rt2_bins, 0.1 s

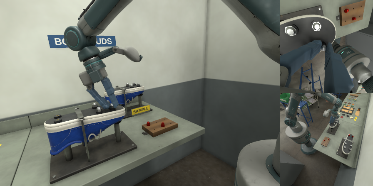R 533 173 190, -22 -25 -94, -63 -70 33, 15. Camera 88 420 353, 74 -63 -25, -66 -75 -7

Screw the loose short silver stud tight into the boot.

0 128 129 128 128 127 83 229
